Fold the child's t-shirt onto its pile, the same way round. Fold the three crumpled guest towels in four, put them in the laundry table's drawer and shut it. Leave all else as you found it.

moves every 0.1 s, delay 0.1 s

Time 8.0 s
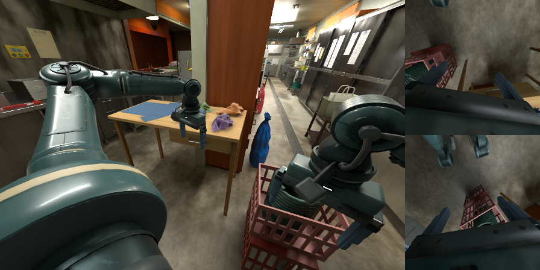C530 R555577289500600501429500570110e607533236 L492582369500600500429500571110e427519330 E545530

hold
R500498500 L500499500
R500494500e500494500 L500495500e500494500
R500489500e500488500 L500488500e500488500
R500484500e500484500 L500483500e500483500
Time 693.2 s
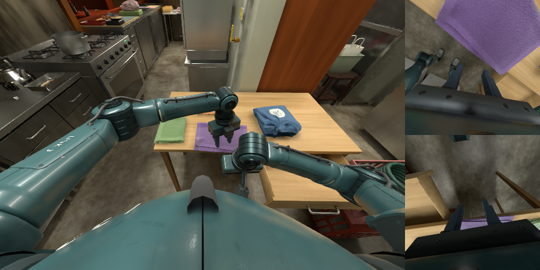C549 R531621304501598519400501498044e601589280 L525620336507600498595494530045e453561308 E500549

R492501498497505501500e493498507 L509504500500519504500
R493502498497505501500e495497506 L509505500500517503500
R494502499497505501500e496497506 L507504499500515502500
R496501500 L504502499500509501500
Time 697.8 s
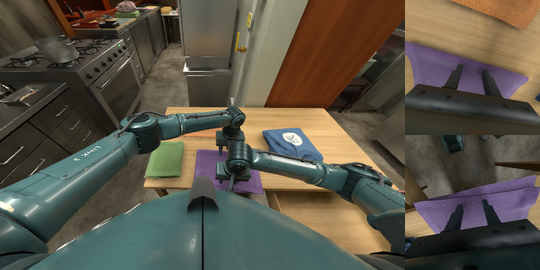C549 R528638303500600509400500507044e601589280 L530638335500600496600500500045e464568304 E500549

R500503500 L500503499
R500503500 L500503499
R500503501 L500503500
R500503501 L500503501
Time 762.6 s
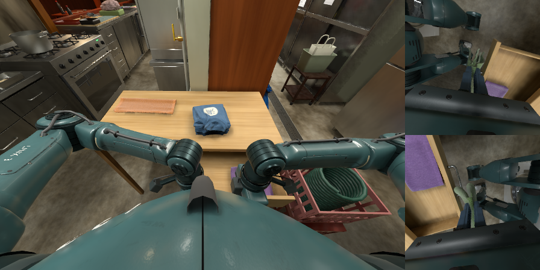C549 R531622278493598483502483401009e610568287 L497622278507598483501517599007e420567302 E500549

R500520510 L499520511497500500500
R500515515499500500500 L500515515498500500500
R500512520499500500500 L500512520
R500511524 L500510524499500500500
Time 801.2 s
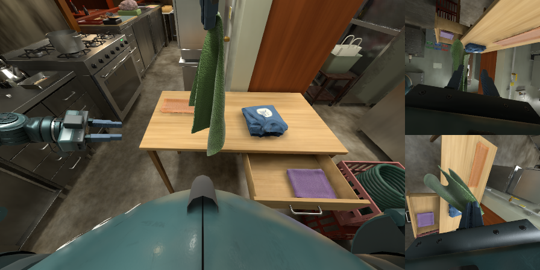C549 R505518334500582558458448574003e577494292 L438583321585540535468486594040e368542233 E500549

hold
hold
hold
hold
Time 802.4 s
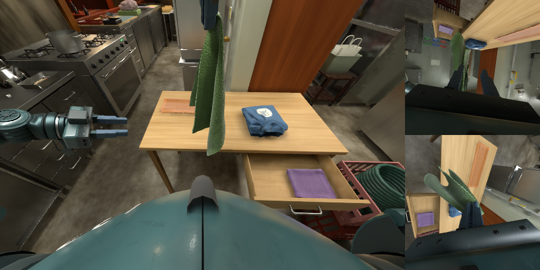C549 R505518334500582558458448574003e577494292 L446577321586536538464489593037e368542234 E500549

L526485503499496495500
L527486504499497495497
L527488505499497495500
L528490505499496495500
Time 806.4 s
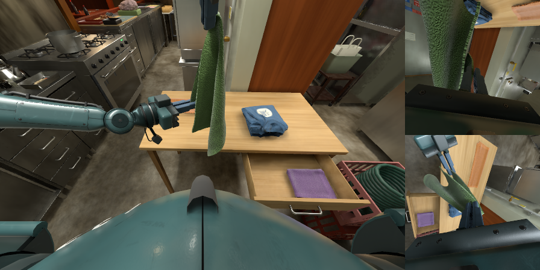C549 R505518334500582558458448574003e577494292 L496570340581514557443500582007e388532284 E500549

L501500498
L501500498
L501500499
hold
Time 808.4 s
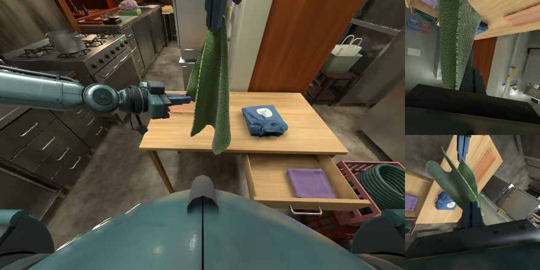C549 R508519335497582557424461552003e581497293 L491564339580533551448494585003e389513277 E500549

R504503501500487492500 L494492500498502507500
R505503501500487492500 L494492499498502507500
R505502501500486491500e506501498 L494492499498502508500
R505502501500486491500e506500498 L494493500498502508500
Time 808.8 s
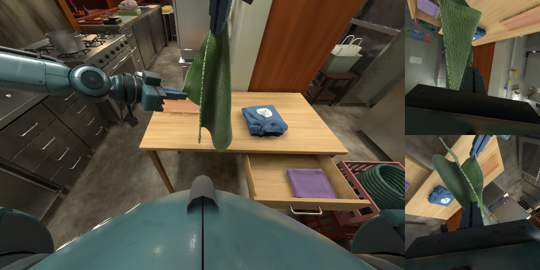C549 R510520335496583556411472535003e583498293 L489561338577543548451492587003e391504273 E500549

R505503501500486492500 L494493500498502508500
R505504501499486491500 L494492500498503508500e503490493
R505503501500485491500 L495492500498503508500e501494494
R505503501500485491500 L494493500498502508500e502493495
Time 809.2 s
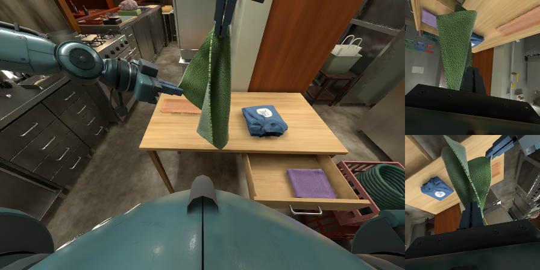C549 R513522336495583555402485515003e586500293 L486557338572554543455489589003e393498270 E500549

R505504501500485491500 L494492500498502508500
R505504501500485491500 L494493499498502508500
R506504501500485491500 L495493500500502508500
R506504501500485490500 L495493500502502508500e504493496
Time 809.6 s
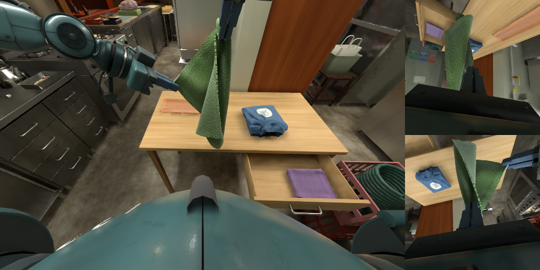C549 R515523336494584554400498492003e588502293 L483554338566563540459486590003e395495267 E500549

R506504501500484491500 L495493500502501508500e503494496
R505504501500484492500 L494493500502501508500e504493495
R506505501500484492500 L495492500503501509500e505492495
R506505501500484492500 L495493500503501509500e504493496
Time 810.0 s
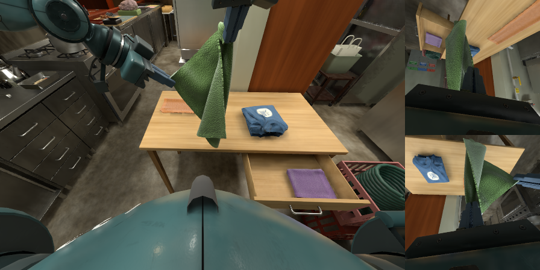C549 R517525337493585553406511468003e591504293 L481551338559570541463478590003e397491265 E500549

R505505501500484492500 L495493501502501508500e504494497
R505505501500484492500 L495493501502501508500e504495498
R506506501500484493500 L495493501502501508500e504495498
R506506501500485493500 L495494500503501508500e504495498
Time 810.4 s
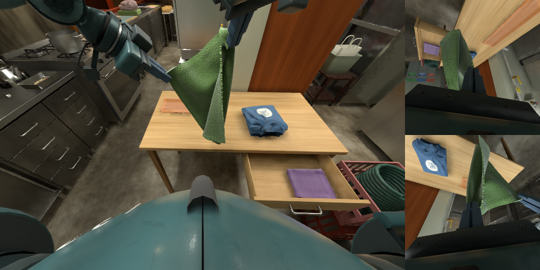C549 R520528337490586551418522447003e595507293 L479548338550576542468471590003e398489264 E500549

R506506501500485493500 L496494500503501508500e504496499
R506506501500485492500 L496494500502501508500e504497499
R506507501500485493500 L496495501502502508500e504497500
R506507501500486493500 L496495501502502507500e503497500
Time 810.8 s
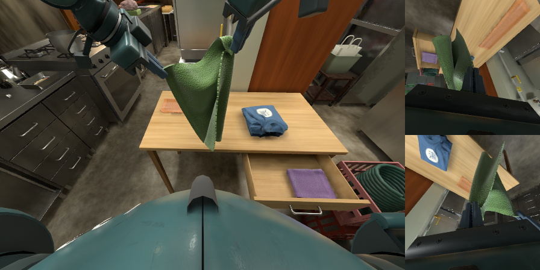C549 R523530338489587548435530430003e597509293 L477545338541580544473464589003e400488264 E500549

R505506501501486493500 L496495501502501507500e503498501
R505506501501487494500 L496495500502501507500e503498501
R505506501500487494500 L497495500502501507500e503498501
R505506501500487494500 L497495501502501507500e503499502
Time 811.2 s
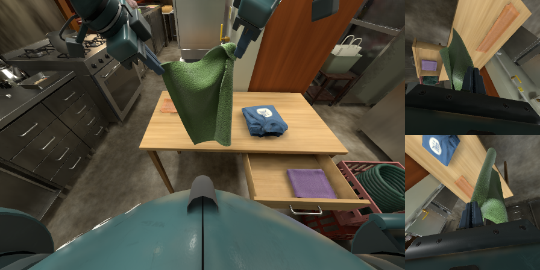C549 R525534338487588547454537419003e600512293 L475543338533582546479459589003e401487264 E500549

R505506500500488494500 L497496501502501506500e502500502
R505506500500489494500 L497496501502501506500e502500502
R505505501500490495500 L497497501502501506500e502500502
R504505501500490495500 L498497501501500505500
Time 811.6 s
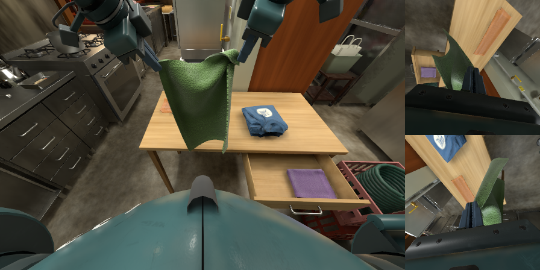C549 R527536339487589544473540412003e601514292 L474541339526584548484455588003e402487265 E500549

R504505500500490495500 L498497501501500505500e501500503
R504505500500491496500 L498496500502501505500
R503504501501492496500 L498497500502501504500e500502503
R503503500501493497500 L499498500501501503500
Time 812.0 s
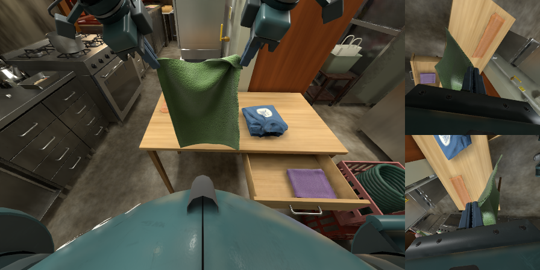C549 R529538339487590543488541410003e603515292 L473539339520585550488452587003e403487266 E500549

R502502500500496498500 L499499501
L499499501500500501500
hold
R500500500500499500500 L500500500
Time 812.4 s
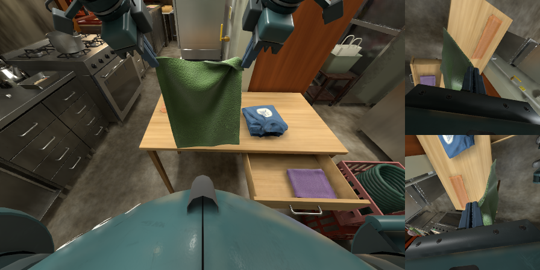C549 R530539339488590542494542409003e603516292 L472539339518585550489452587003e403487267 E500549

hold
hold
hold
hold
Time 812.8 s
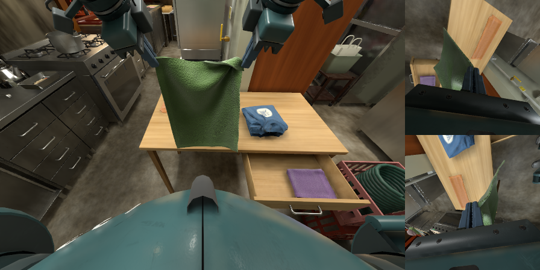C549 R530539339487590542494542409003e603516292 L472539339518585550489452587003e403487267 E500549

hold
hold
hold
hold
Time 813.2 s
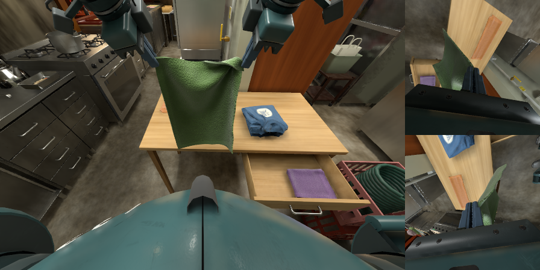C549 R530539339487590542494542409003e603516292 L472539339518585550489452587003e403487267 E500549

hold
hold
hold
hold
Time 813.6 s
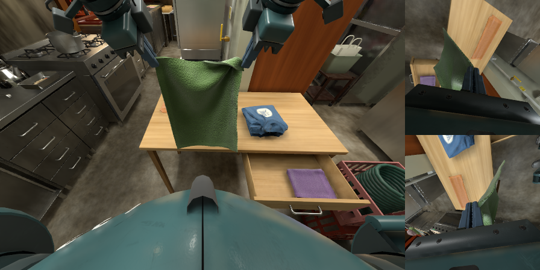C549 R530539339487590542494542409003e603516292 L472539339518585550489452587003e403487267 E500549

hold
hold
hold
hold
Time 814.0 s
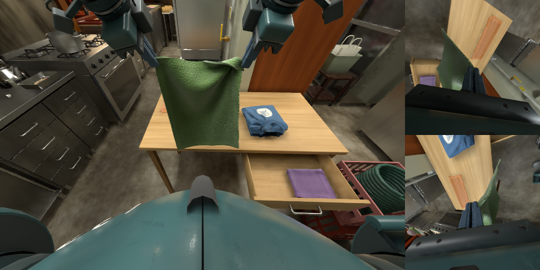C549 R530539339487590542494542409003e603516292 L472539339518585550489452587003e403487267 E500549

hold
hold
hold
hold
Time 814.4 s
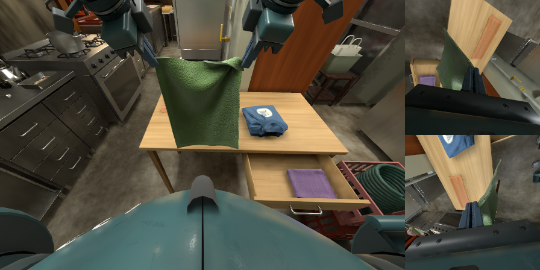C549 R530539339487590542494542409003e603516292 L472539339518585550489452587003e403487267 E500549

hold
hold
hold
hold
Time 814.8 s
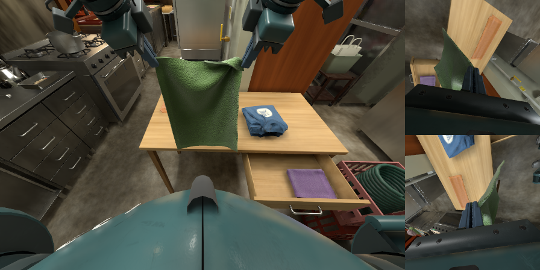C549 R530539339487590542494542409003e603516292 L472539339518585550489452587003e403487267 E500549

hold
hold
hold
hold
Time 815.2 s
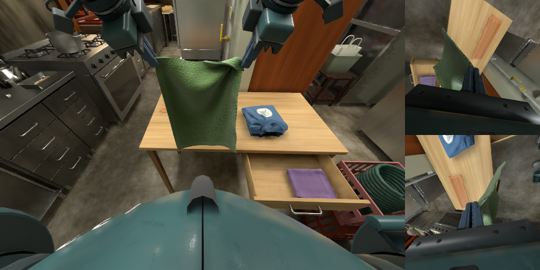C549 R530539339487590542494542409003e603516292 L472539339518585550489452587003e403487267 E500549

hold
hold
hold
hold
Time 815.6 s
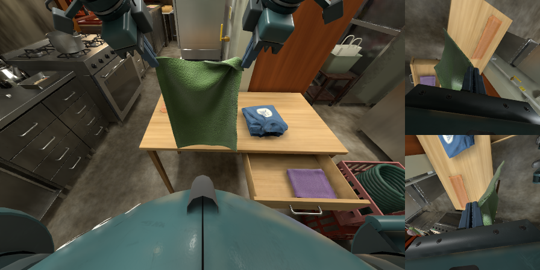C549 R530539339487590542494542409003e603516292 L472539339518585550489452587003e403487267 E500549

hold
hold
hold
hold
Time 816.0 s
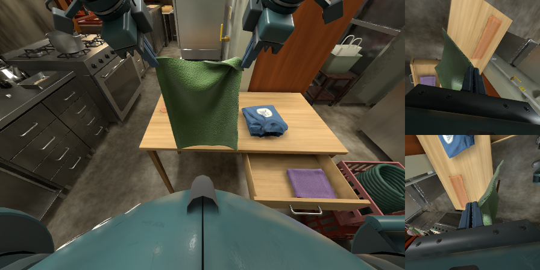C549 R530539339487590542494542409003e603516292 L472539339518585550489452587003e403487267 E500549

hold
R501504504 L499501505e498505505
R502507508 L499503510e497509510
R503509511 L499504513e497510512
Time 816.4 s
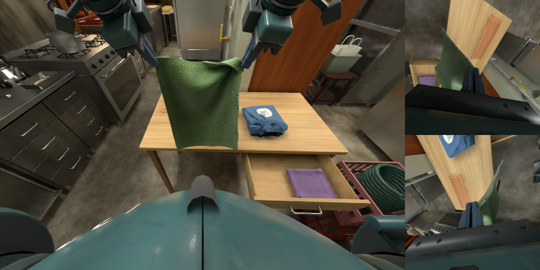C549 R530541341487590542494542409003e603517292 L472540341518585549489452587003e402489269 E500549

R503510511 L498504514501501500500
R503511512 L498504514
R503511513 L498505515
R503511515 L499507516
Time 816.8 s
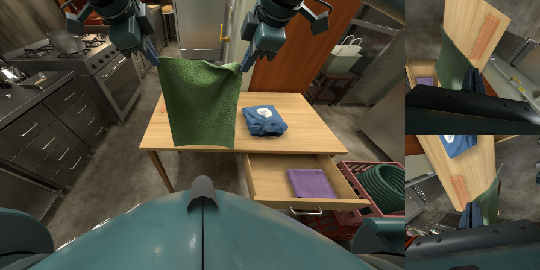C549 R532545346487590542494542409003e603520293 L471542348518585550490451587003e403492273 E500549

R503513515 L500508517501500500500
R502513516 L500509517
R501513517 L500510517502500500500
R501513518e496504504 L500512517502500500500
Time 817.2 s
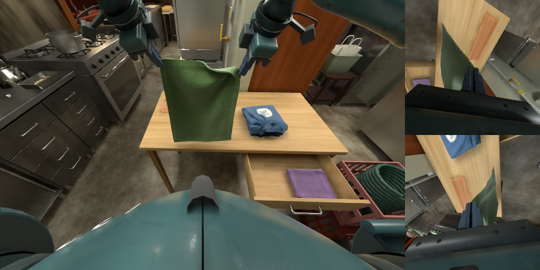C549 R532551354487590542494542409003e602523295 L471546355518584551490450586003e405494278 E500549

R501514519501500500500e495502504 L500513517502500500500
R500514520e495506505 L500513518502500500500
R500515520501500500500 L500514518502500501500
R500515520502500500500 L500515519503499500500
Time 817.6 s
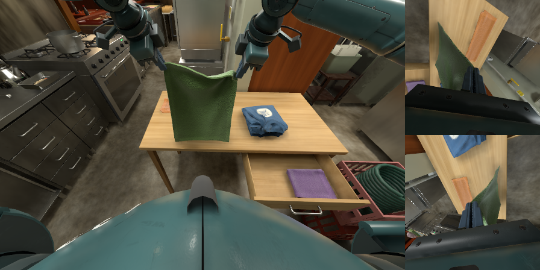C549 R533558362487589543494543410003e600525298 L471552363518583553490448585003e407497283 E500549

R500515520502500500500 L501516518e503513513
R500516520503500500500 L500516518502500500500e503515514
R500518520503500500500 L500516518502500500500
R500518520503500500500 L500517518503500500500
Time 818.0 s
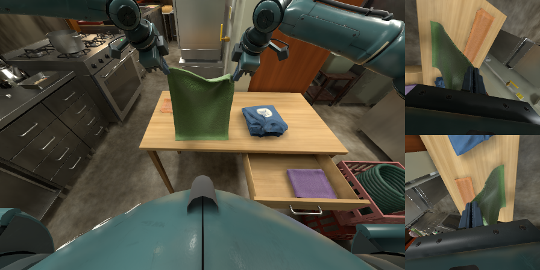C549 R533565371488588546493546411003e597529300 L471559371518581555489446583003e409502289 E500549

R500518520503500500500 L500518517
R500519519504500500500 L500518517503499500500
R500520518504500500500 L500518517503499500500
R500520518504500500500 L500518516503500500500e503517511
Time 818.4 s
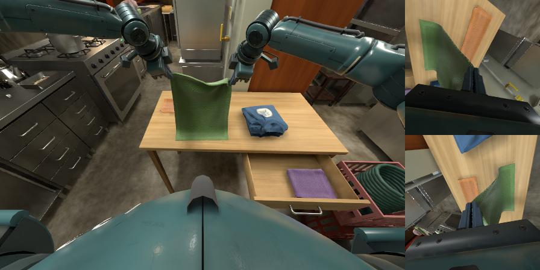C549 R533574380488586550493550414003e595534302 L471567379517579559488443581003e412507293 E500549

R500520517504501500500 L501519516503500500500e502519511
R500520517504501500500 L500519515504499500500e505514510
R500519516504500500500 L500518514504499500500e507510508
R500520515504500500500 L500519514503500500500e507511508
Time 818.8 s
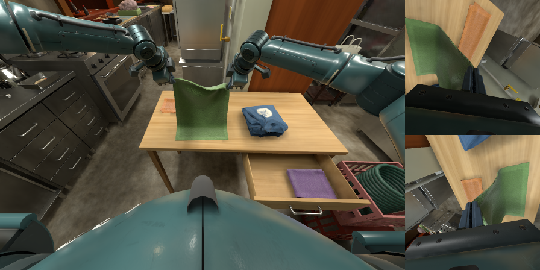C549 R533582388488583555492554416003e592539304 L471576386516576562487439578003e414514298 E500549

R500520515504500500500 L500519514503500500500
R500520514504500500500 L500519513503499500500e505515508
R500520514504501500500 L500518512503499500500e503519508
R500519513504501500500 L500517512503500500500e503518507
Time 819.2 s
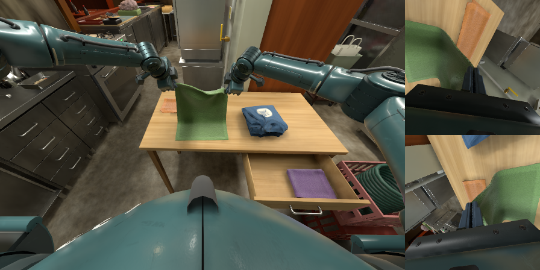C549 R533592394489580559491559419003e589544305 L471584392516574565487436576003e416521301 E500549

R500518512503500500500 L500517512503500500500
R500517512503500500500 L500516511
R500517511503501499500 L500515510502499500500
R500516510503501500500 L500515509503499500500
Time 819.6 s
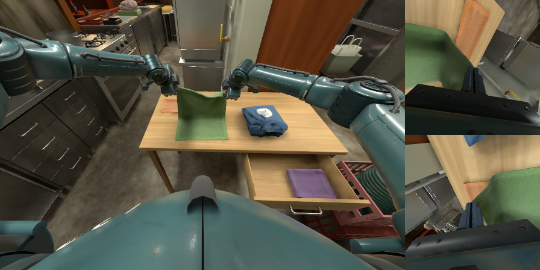C549 R533600399489577563491562422003e585549306 L471592397515572568486434574003e419527304 E500549

R500515509503500500500 L500515509
R500514509503500500500e493506501 L500513508502500500500
R500513508503500500500e492505503 L500511507502500500500
R500512507 L500511507502500500500
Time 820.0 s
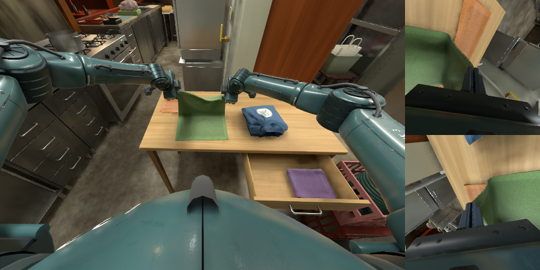C549 R533606403489575566491565425003e581552307 L471598400515570570486432572003e421532306 E500549

R500510506502500500500 L500509506
R500505503 L500505503501499500500
hold
hold
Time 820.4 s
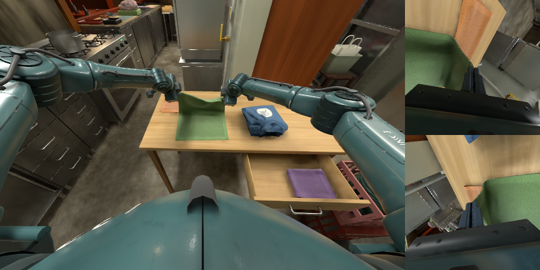C549 R533609405489574567491566426003e580554307 L471600402514569571486431571003e423534307 E500549

L500500500
hold
hold
hold
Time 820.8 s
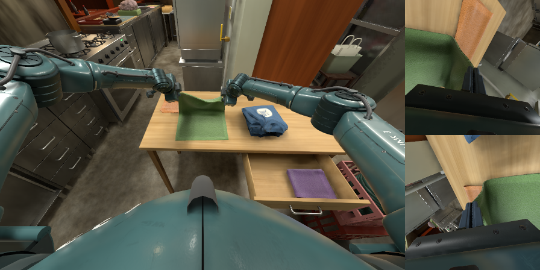C549 R533609405489574567491566425003e580554307 L471600402514569571486431571003e423534307 E500549

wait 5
R500501497 L500500496501500499500
R500501494499500500500 L500501491
R501502492 L499502488501500500500e488502496
R500501491499500500500 L499502488502500500500e487505496
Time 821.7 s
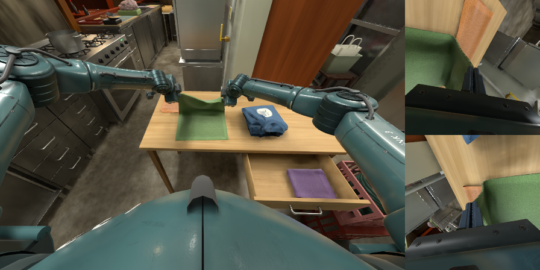C549 R533609403489574566491565425003e582554307 L471601399515568571485430570003e419534305 E500549

R500502490498500500500 L499503487e487503495
R500503489498500500500 L499503486502499500500
R500504488498500500500 L499504484502499500500
R500504488498500500500 L500506484502500499500
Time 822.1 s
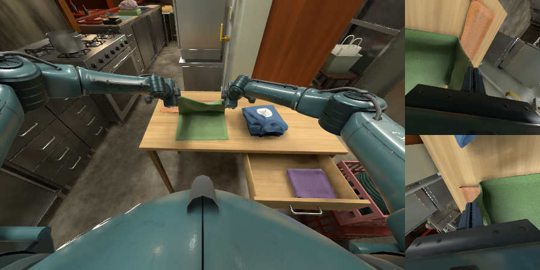C549 R533610398489576564491563423003e585554306 L471602393514566573485428568003e414535303 E500549

R501504488498500500500 L499507484502500499500
R500505487497499500500 L499507483502499500500
R500506487497499500500 L500508483502499500500
R500507487497500500500 L500510483503500500500
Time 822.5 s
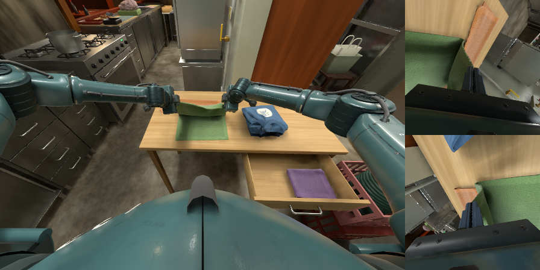C549 R533612393489579561491560421003e588554304 L470605386514564575484426566003e409539301 E500549

R500508487497500500500 L500512483503500500500
R500508487497499500500 L499513482503499500500
R501509487497499500500 L500514483503499500500
R501510487497499500500 L500515484e497510498
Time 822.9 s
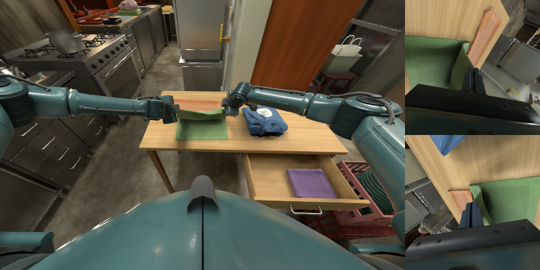C549 R533616387489581557492557418003e591555303 L470610378514561578483424562003e405545299 E500549

R500510488497500500500e503499499 L500515486502500500500
R500510489496500500500e502499499 L500514487503500500500
R500509490496499500500 L500515488503499500500
R500511490497499500500 L500515489
